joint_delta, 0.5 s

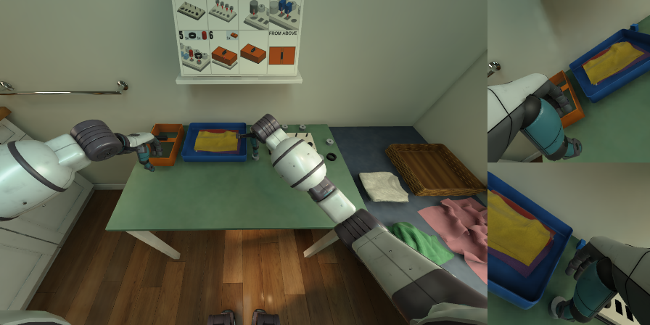R joints 51 19 -39 95 12 -79 39, 768 -58 49, 0 0 -100, 100 0 0, 56, tips 21 20 153, 30 96 155, 6 96 154. L joints 45 71 -40 123 42 -63 50, 609 358 148, 0 0 -100, -100 0 0, 56, tips 22 -19 154, 30 -96 155, 6 -96 155. Torso joints 510. Base. Head 0 52. Camera 170 0 693, 61 0 -79, 0 -100 0

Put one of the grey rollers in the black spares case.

R496501499502498501501499t500500500i500500500m500500501 Lt500500500i500500500m500501500 B500500500
